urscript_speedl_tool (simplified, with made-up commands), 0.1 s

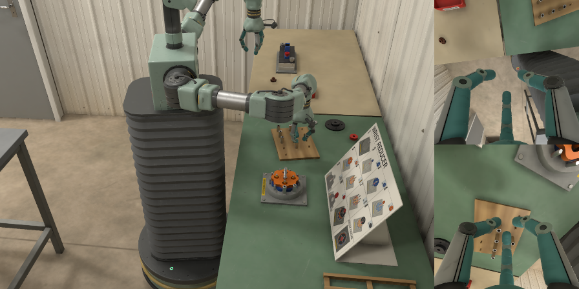R 299 991 1401, 0 100 0, -97 0 24, 23, tips 0 -20 147, 18 10 147, -17 10 147. L 137 769 1787, 0 100 0, 25 0 -97, 45, tips 0 31 147, 27 -15 147, -27 -15 147. Base. Camera 1965, -2 59 81, 100 4 0

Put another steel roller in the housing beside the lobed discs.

right: speedl(in_tool([-0.114, 0.021, 0.055, 0.00, 0.00, 0.00]), a=5)
right: rq_move(212)
right: set_thumb([0.000, 0.000, 0.000])
right: set_index([0.000, 0.000, 0.000])
right: set_middle([0.000, 0.000, 0.000])
left: speedl(in_tool([0.000, 0.000, 0.000, 0.00, 0.00, 0.00]), a=5)
left: rq_move(174)
left: set_thumb([0.000, 0.000, 0.000])
left: set_index([0.000, 0.000, 0.000])
left: set_middle([0.000, 0.000, 0.000])
set_base([0.000, 0.000, 0.00])
